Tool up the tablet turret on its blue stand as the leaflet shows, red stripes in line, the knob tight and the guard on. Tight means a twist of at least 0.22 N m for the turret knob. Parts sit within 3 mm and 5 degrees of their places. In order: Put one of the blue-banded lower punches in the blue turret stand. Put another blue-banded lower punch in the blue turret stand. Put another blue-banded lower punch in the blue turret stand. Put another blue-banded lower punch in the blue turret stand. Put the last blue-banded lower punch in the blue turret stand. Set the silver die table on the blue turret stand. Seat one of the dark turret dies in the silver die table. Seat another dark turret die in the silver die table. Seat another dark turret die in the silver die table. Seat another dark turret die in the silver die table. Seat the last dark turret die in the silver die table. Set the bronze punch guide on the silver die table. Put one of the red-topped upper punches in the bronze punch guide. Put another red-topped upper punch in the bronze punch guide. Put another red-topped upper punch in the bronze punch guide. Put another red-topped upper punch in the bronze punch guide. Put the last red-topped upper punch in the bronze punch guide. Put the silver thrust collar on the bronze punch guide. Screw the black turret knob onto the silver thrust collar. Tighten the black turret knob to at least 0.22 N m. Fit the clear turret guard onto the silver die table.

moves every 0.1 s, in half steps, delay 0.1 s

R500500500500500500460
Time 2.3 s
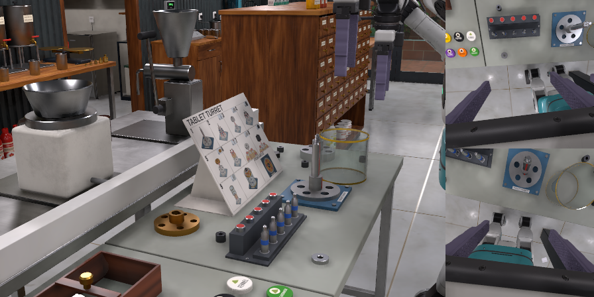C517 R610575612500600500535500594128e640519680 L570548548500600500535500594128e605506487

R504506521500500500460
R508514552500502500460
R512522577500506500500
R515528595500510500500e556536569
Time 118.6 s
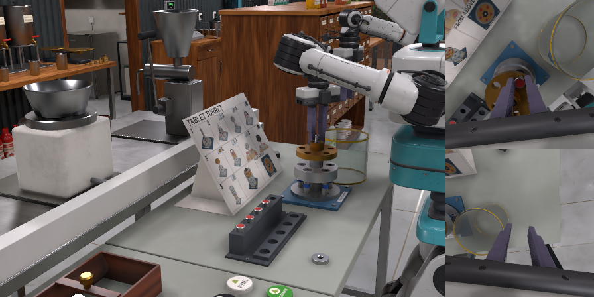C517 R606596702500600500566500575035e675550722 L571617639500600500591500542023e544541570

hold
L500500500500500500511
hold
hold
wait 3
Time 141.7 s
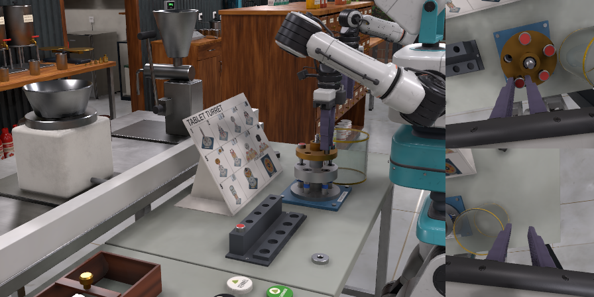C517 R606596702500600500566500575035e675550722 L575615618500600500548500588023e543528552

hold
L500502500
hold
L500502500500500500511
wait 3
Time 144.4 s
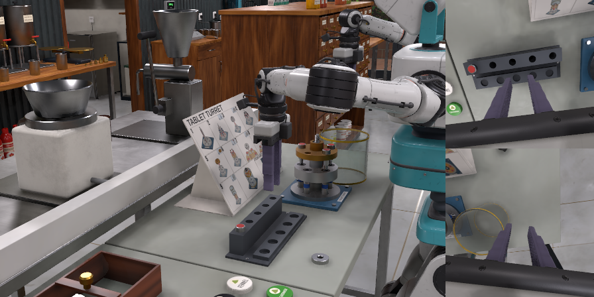C517 R606596702500600500566500575035e675551722 L529623562500600500544499590034e551547492

L435522421499496502500
L435526421
L440532426
L458538446
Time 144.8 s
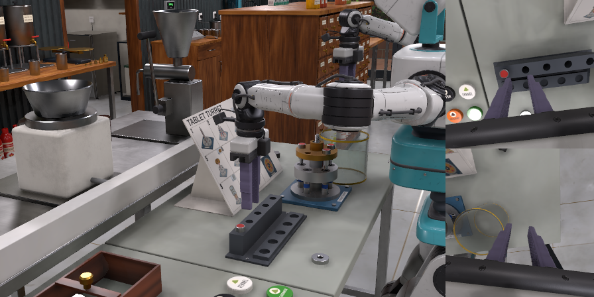C517 R606596702500600500566500575035e675551722 L515628545500600500542499591034e557553484

L476544469
L488544488
L497538498
L499522502
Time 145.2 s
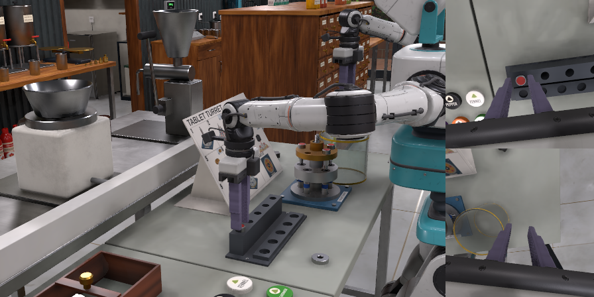C517 R606596702500600500566500575035e675551722 L510638539500600500542500591034e558557482

hold
L500500500500498500500
hold
L500500500500500500466
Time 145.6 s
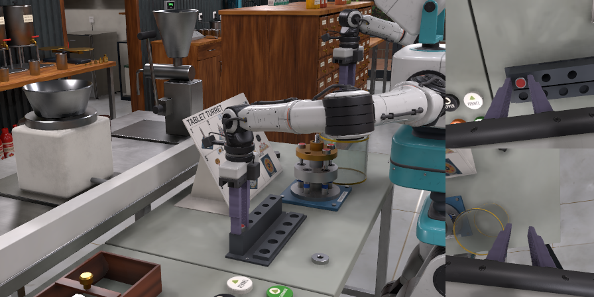C517 R606596702500600500566500575035e675550722 L510640539500600500541500591034e557557483

hold
hold
hold
hold
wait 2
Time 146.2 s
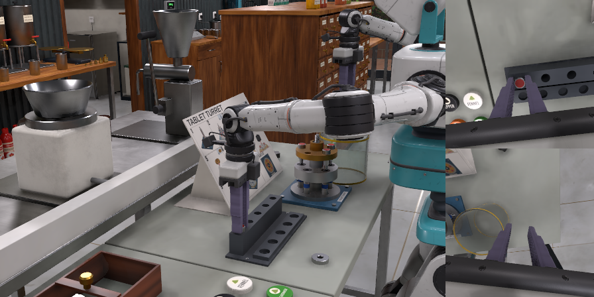C517 R606596702500600500566500575035e675550722 L510640539500600500541500591023e557557483

hold
L499478497
L501454498
L500436500
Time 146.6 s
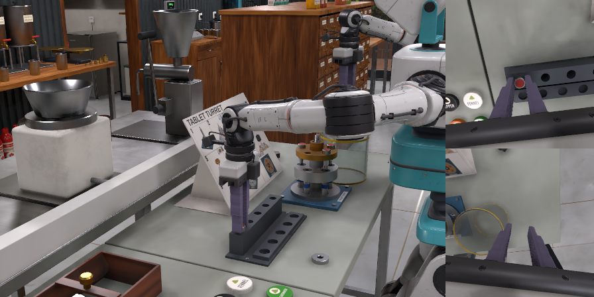C517 R606596702500600500566500575035e675550722 L510638539500600500541500591023e558557482

L503430507
L518436532498498499500
L537446559500494500500e486470520
L548458576500486500500
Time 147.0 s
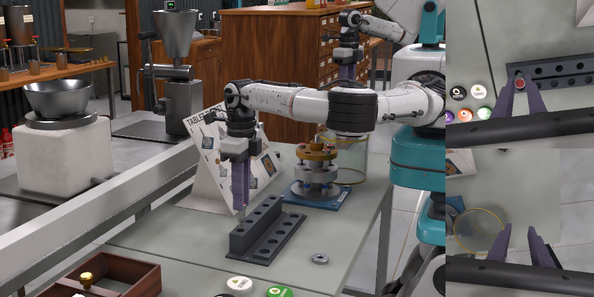C517 R606596702500600500566500575035e675550722 L512624542500600500541500591023e558554483

L553466586500482500500
L556472590501478498500
L556474590501476498500
L557474588501476498500e469460559
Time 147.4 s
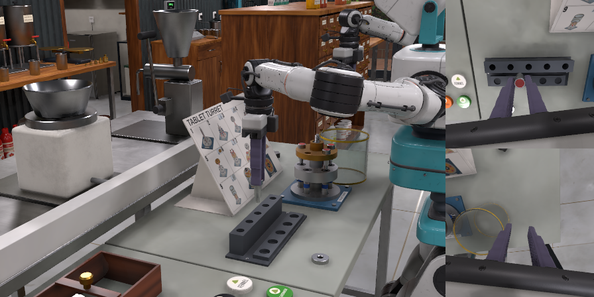C517 R606596702500600500566500575035e675551722 L523616560499600499528501596023e552547491

L557472588503476499500e472456565
L556472590503476499500e475458569
L556472590503476499500e477460577
L554472589501476498500e482460580
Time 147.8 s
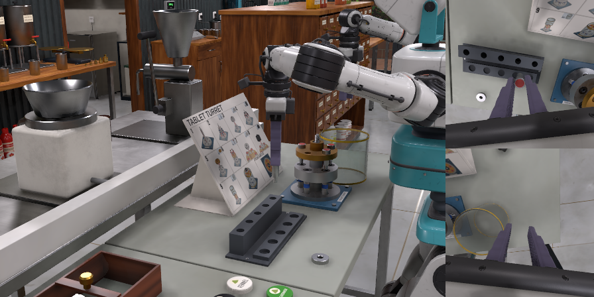C517 R606596702500600500566500575035e675550722 L536610579500600499510501599023e546538505

L554472589501476498500e488460586
L556474590502476501500e494462587
L556474590502478501500e500462589
L556474590503480499500e506466590
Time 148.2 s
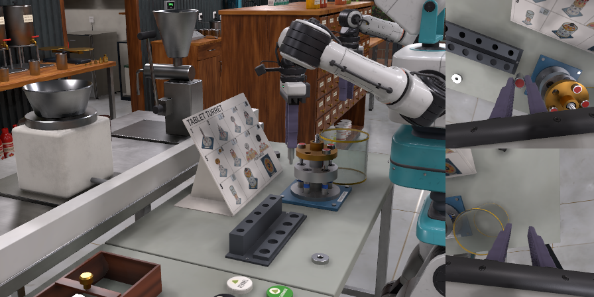C517 R606596702500600500566500575035e675550722 L548605598500600499492501600023e543529525

L553480586501484498500e510474588
L542498570501490498500e509486573
L531512549
L516512524
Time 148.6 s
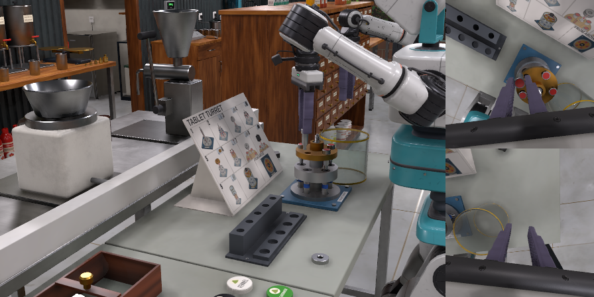C517 R606596702500600500566500575035e675550722 L559601616500600499480501598023e545523544

L505504508502500501500
hold
L498498499
hold
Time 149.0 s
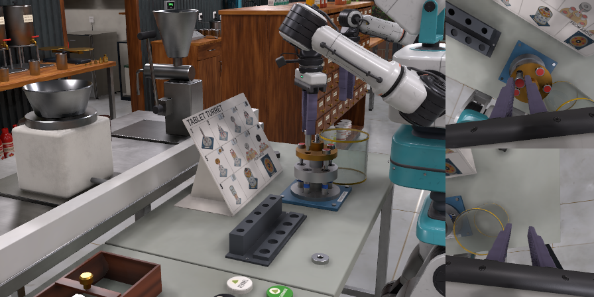C517 R606596702500600500566500575035e675550722 L562603620500600500480500598023e545523547

hold
hold
L498498499
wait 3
L502512501
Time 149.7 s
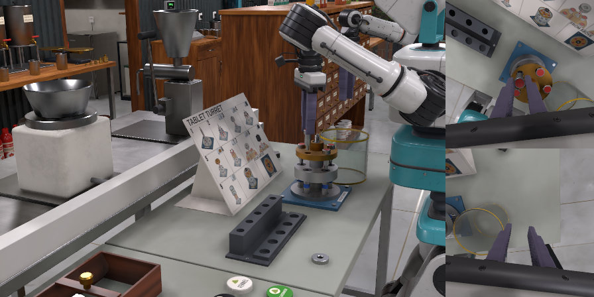C517 R606596702500600500566500575035e675550722 L561603619500600500480500598023e545523547

L502524501
L502530501
L500530500
L500534500
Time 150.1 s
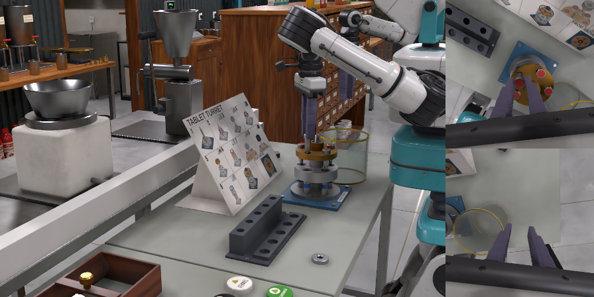C517 R606596702500600500566500575035e675550722 L561607620500600500480500598023e544525548

L500538500
L500540500
L500534500
L500520500
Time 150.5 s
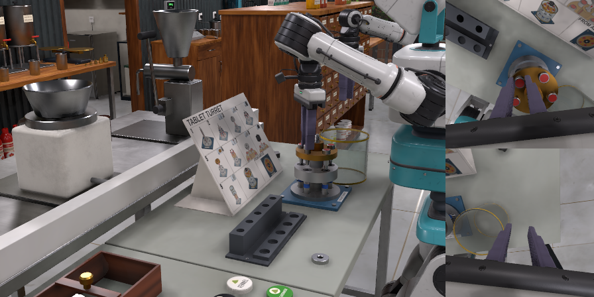C517 R606596702500600500566500575035e675550722 L561615620500600500480500598023e543528550

hold
hold
L500500500
hold
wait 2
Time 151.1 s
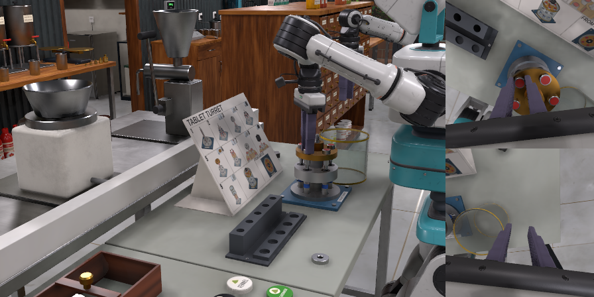C517 R606596702500600500566500575035e675550722 L561617620500600500480500598023e542529550

L500500500500500500511
hold
hold
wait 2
L500484500
